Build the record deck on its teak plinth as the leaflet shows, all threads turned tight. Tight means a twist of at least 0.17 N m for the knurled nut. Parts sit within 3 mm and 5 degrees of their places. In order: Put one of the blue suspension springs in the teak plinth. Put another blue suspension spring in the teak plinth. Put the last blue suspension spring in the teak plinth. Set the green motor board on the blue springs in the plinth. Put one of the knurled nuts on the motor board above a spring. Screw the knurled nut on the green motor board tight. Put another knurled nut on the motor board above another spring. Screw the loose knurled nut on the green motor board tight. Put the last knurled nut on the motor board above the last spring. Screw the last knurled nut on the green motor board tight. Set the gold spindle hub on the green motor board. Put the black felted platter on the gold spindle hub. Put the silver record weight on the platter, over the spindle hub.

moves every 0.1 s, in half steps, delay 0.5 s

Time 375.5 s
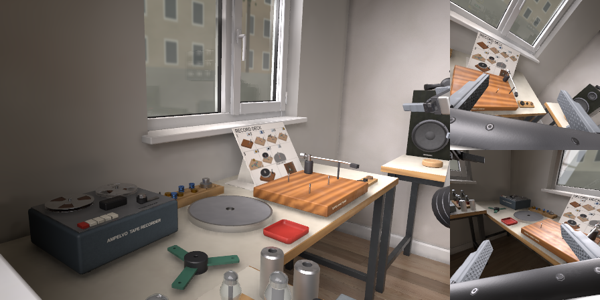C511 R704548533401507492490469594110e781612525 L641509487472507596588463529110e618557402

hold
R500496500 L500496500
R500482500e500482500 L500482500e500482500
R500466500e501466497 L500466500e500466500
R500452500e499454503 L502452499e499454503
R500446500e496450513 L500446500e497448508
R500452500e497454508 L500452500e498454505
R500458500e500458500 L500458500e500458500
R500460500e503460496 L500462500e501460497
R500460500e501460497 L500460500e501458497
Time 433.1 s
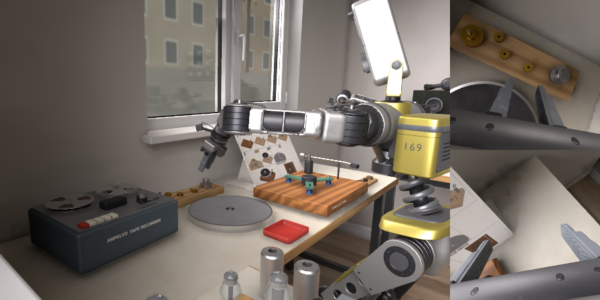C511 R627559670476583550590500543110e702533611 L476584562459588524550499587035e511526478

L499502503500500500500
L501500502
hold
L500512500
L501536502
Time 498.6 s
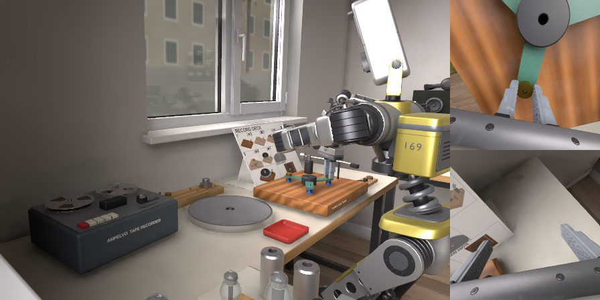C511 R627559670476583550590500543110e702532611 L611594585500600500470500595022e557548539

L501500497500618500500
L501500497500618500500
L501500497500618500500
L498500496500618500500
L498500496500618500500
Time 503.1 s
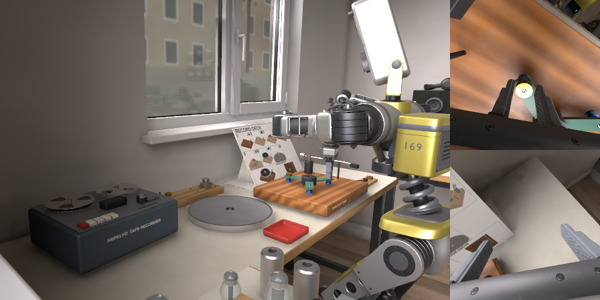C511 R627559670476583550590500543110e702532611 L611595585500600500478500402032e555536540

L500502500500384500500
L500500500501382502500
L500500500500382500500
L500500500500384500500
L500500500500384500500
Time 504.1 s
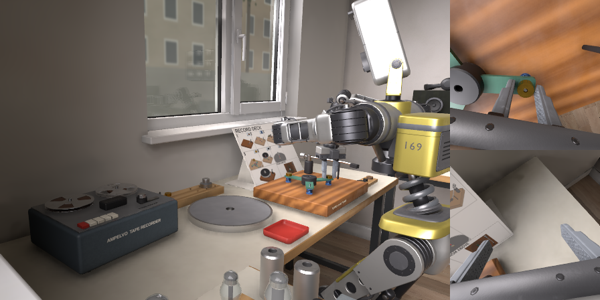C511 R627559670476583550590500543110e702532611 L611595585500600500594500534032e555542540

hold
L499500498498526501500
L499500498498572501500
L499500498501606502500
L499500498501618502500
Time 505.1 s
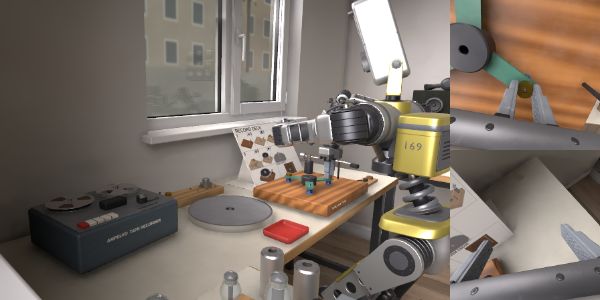C511 R627559670476583550590500543110e702532611 L611595586500600501585500552022e555542540

L498500496501620502500
L498502496500620500500
L496502497498620501500
L496502497499620503500
L496502497499620503500
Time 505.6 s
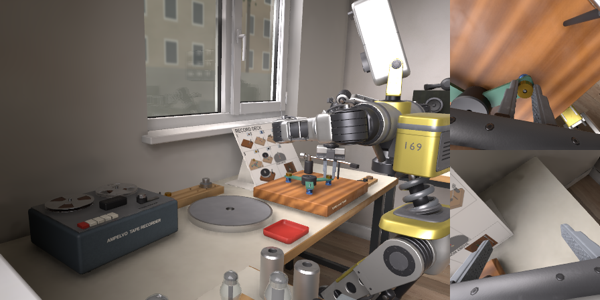C511 R627559670476583550590500543110e702532611 L612595586500600500587500450022e555539540

L496502497499620503500
L497502499498618501500
L497502499498618501500
L497502499501620502500
L497502499501620502500
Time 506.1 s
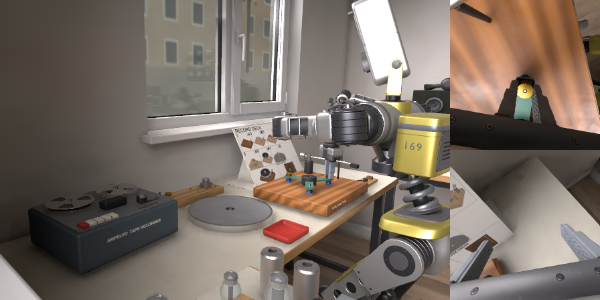C511 R627559670476583550590500543110e702532611 L612595585500600500497500400022e555536540

L499502498498620501500
L499500498498594501500
L497500499500548500500
hold
hold
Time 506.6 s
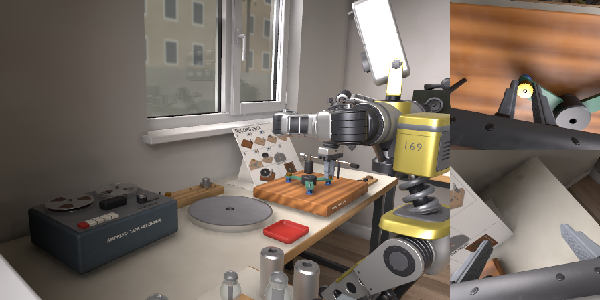C511 R627559670476583550590500543110e702532611 L611595585500600501411501455024e555534541

L498500501500532500500
L498500501501560502500
L499500498501548502500e500502500
hold
L498500501498504501500
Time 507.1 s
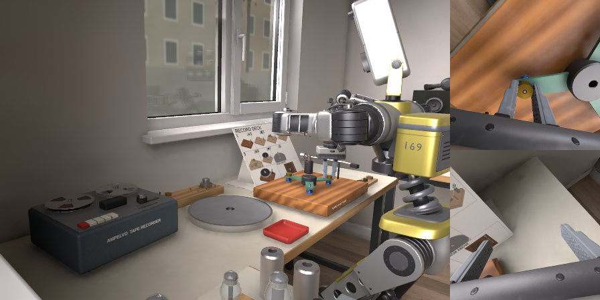C511 R627559670476583550590500543110e702532611 L611595585500600500400500508023e555533541

hold
L500500500500502500500
hold
hold
L500500500500500500511
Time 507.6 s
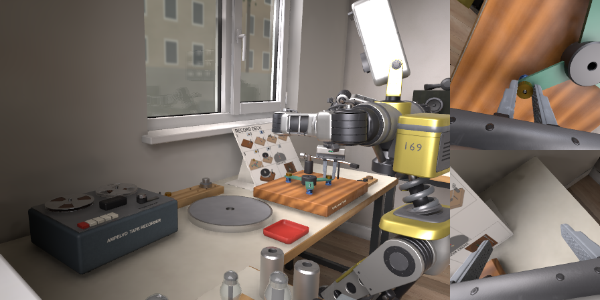C511 R627559670476583550590500543110e702533611 L611595585500600501406500535024e555534541

hold
hold
hold
L498496501
L493474499500496500500
L484454495501486502500
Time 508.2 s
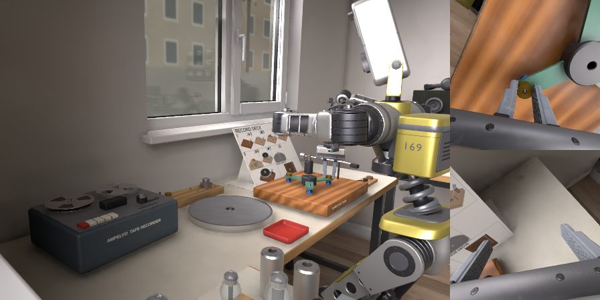C511 R627559670476583550590500543110e702533611 L611595585500600500407500535035e555534541

L457460486503464505500
L429478479504442507500
L416488475505430506500
L414490475508428507500
L414490475510430506500
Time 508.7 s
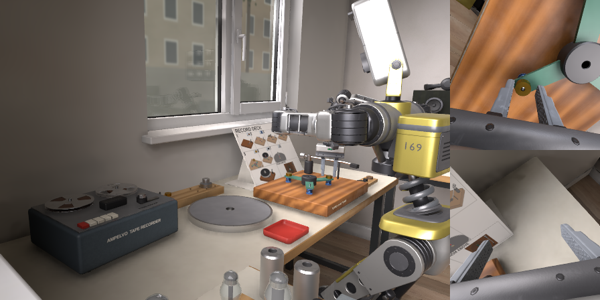C511 R627559670476583550590500543110e702533611 L609589584499600501404499529035e553531540

L416490475510430506500
L414490475510428506500
L414492475512428505500
L414494475513430503500
L413494478513430503500
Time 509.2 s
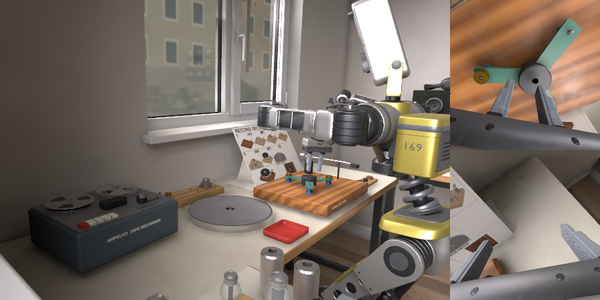C511 R627559670476583550590500543110e702533611 L589586579492600504404493472035e538527530

L414494480515430504500
L413494483515430504500
L413496483517430503500
L412496485519430502500
L412498485521432501500
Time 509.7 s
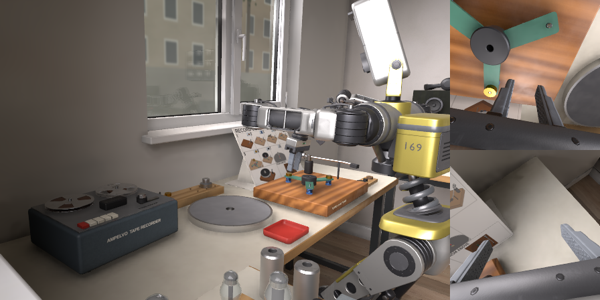C511 R627559670476583550590500543110e702533611 L566583572484598507441497419035e525525516

L412500485521432501500
L412500485521432503500
L413500487523432502500
L412498488524432499500
L412500488526432498500
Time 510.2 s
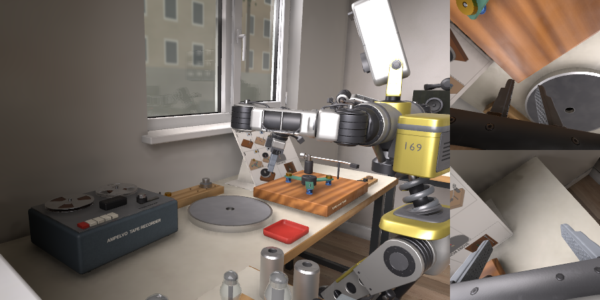C511 R627559670476583550590500543110e702533611 L542582568477597511502512401035e517526501

L412500488528434497500
L412502488529434499500
L412504490529434499500
L414506489530436497500
L412508490531436496500
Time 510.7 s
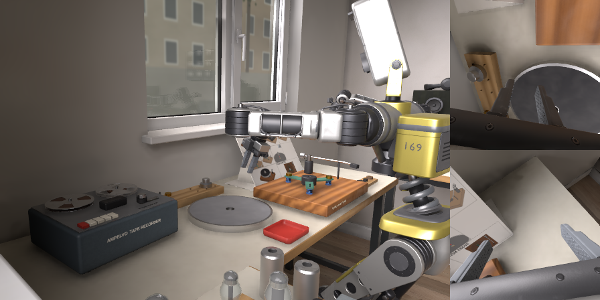C511 R627559670476583550590500543110e702533611 L519582564469594514559531426035e513528488

L411510492532436497500
L414510493532438497500
L414512493534438497500
L411514492536438496500
L412514494537438493500
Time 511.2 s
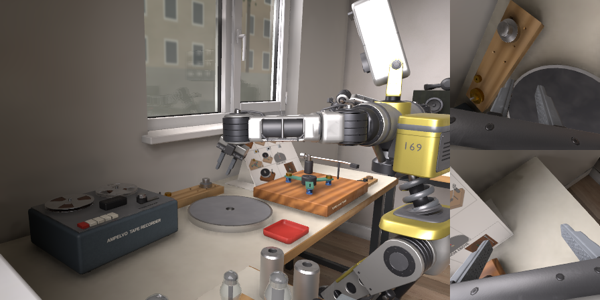C511 R627559670476583550590500543110e702533611 L493584561461590518590542489035e512532479

L414514493537438493500
L415514495538440495500
L412514494539442494500
L417516494539444494500
L433522495531454496500
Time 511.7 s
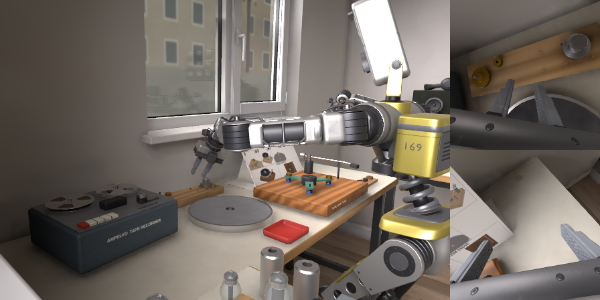C511 R627559670476583550590500543110e702533611 L472587559454586521582532547035e512536477

L454528498521470497500
L478518500513484498500
L494508501
hold
hold
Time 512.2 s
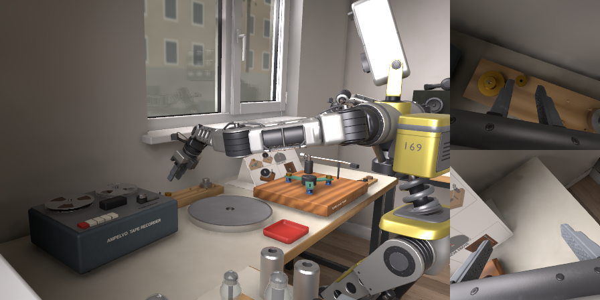C511 R627559670476583550590500543110e702533611 L450592558447582524547505588035e513541481

L499522503
L498544505
L500554504
L502546504
L501528502
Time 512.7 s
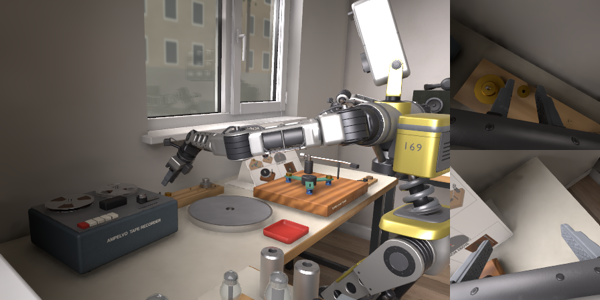C511 R627559670476583550590500543110e702533611 L447594558446581524541499591035e513543482

hold
hold
L500498500500500500479
hold
L499500498
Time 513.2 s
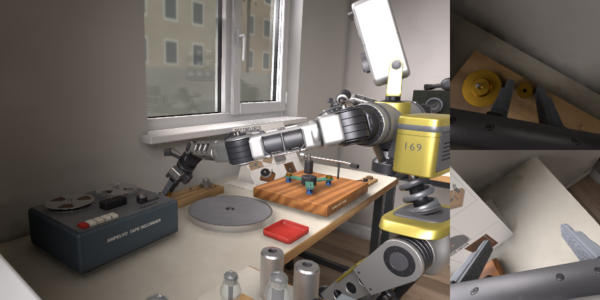C511 R627559670476583550590500543110e702533611 L447605558446581524541500591035e515547485

hold
hold
hold
L509474500497504499500
L527452500492512497500e491470478
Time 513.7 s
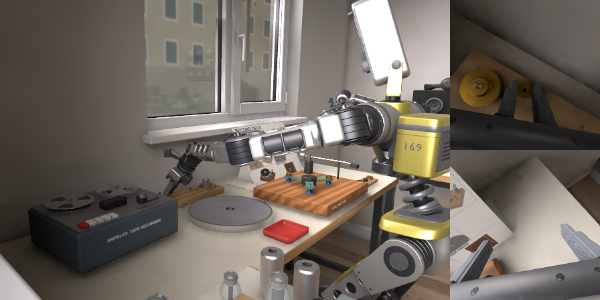C511 R627559670476583550590500543110e702533611 L447605558446581524541500591022e515547485

L568456498485530492500
L607480496476548487500
L627492495474558484500
L632492495476560483500
L633492494479562484500
L633492494483564484500
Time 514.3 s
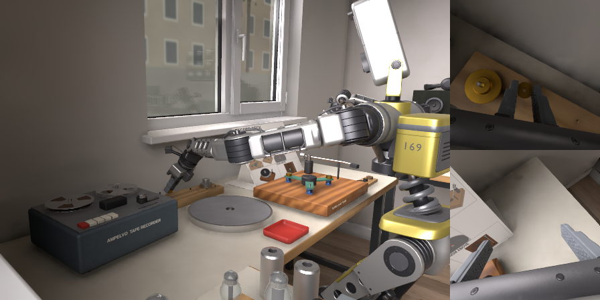C511 R627559670476583550590500543110e702532611 L451599558449582525547503588022e513543481

L633490494488564484500
L633490494490566485500
L634490496495566485500
L634488496497566486500e499494494
L633488494502566486500
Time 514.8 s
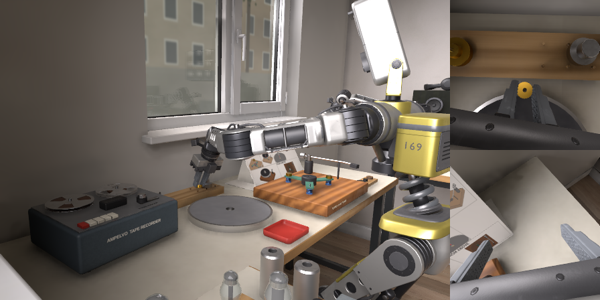C511 R627559670476583550590500543110e702532611 L485596557474593527586509551022e512540471

L633488494505566484500
L634486496510566484500
L634486496514564484500
L634486496517564485500
L632484495522562485500
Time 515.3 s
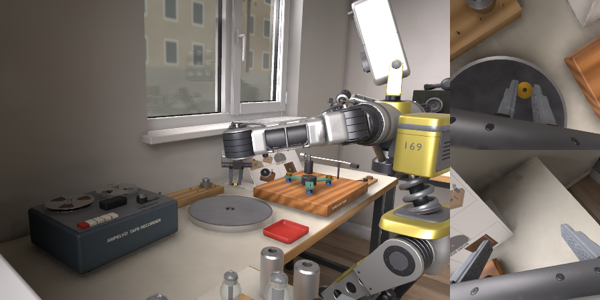C511 R627559670476583550590500543110e702533611 L520593556503596528600499493022e512538468

L629484494524560486500
L623486495525554488500e503516528
L594496496522540489500
L561506497516526492500
L529506499509514496500
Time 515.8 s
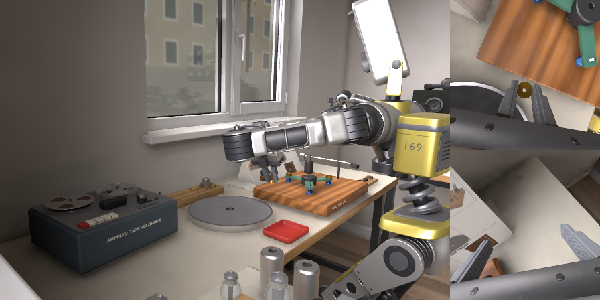C511 R627559670476583550590500543110e702533611 L555589554532590528578492438022e513542471

L509502500
hold
hold
hold
L512504505
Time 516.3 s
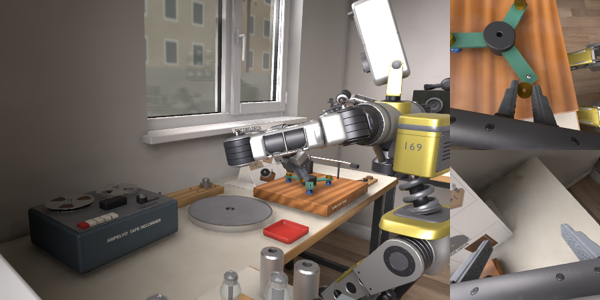C511 R627559670476583550590500543110e702533611 L580588553551581528548500412022e514547476

L521506512
L524506513
L518506509
L511510504
L503512501
L500512500
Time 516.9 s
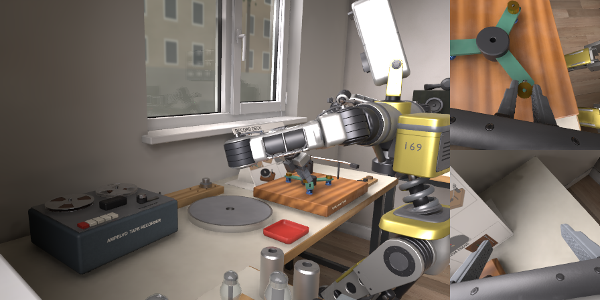C511 R627559670476583550590500543110e702533611 L582589554551581528548501412022e514548478

L500512500500500500510
L500508500
hold
hold
L500500500498494501500
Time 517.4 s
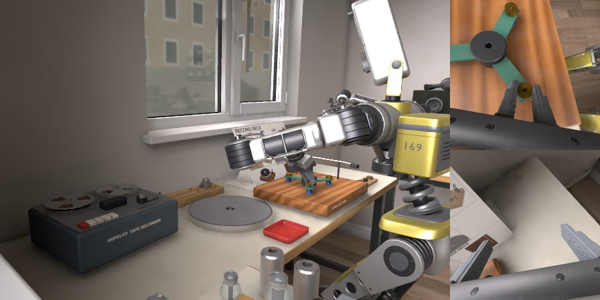C511 R627559670476583550590500543110e702533611 L585591555551581528548500412022e515549481

L499502503492470511500
L499502503484444521500e505504533
L498502501475426526500
L496502502464416527500
L496504500456410524500
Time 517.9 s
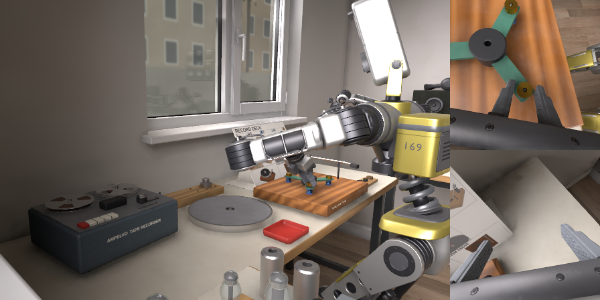C511 R627559670476583550590500543110e702533611 L585592555551581529549500413032e515550481

L497504499453406519500
L498504496456404511500
L498502496463404503500e529496555
L498502496474400497500e512482530
L499500498489396496500e502478513
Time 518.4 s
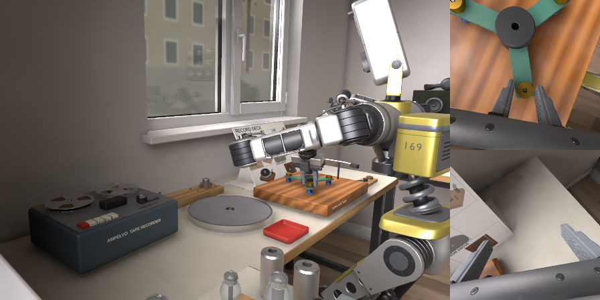C511 R627559670476583550590500543110e702533611 L584593556512596525592499461032e520550500

L500500500497392499500
L500500500500390500500
L500500500500390500500e500502500
L502500499500390500500e496490500
L500500500500408500482
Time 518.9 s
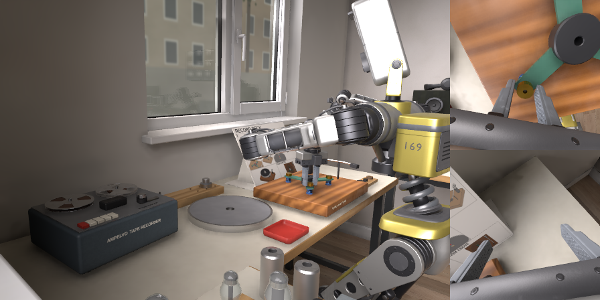C511 R627559670476583550590500543110e702532611 L584594555500600500587500549032e526548513

L500500500500448500500
hold
hold
hold
L501502502
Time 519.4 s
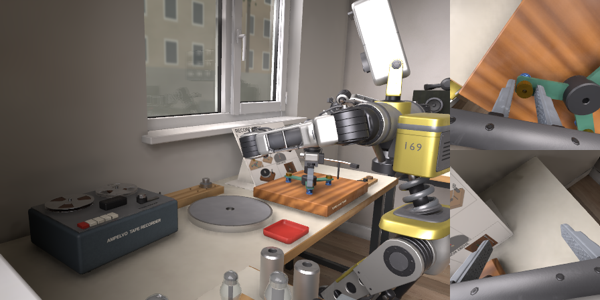C511 R627559670476583550590500543110e702532611 L584594555500600500505500600024e526548513

L501504502500518500500
L501504502500564500500
L498504501500602500500
L498502501502618499500
L498502501502622499500
L498502501500622500500
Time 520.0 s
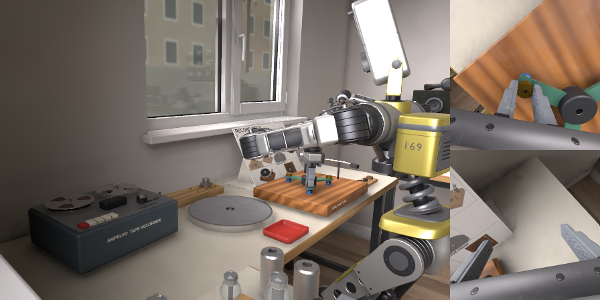C511 R627559670476583551590500543110e702532611 L584594555500600499513501599023e526548513

L498502501500622500500
L498502501500622500500
L498502501500622500500
L498502501500622500500
L498502501500622500500
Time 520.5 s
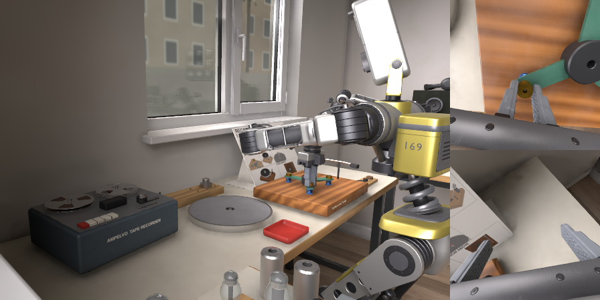C511 R627559670476583550590500543110e702532611 L584594555500600500589500546022e525544513

L498502501500620500500
L498502501500620500500
L498502501500622500500
L498502501500622500500
L498502501500622500500
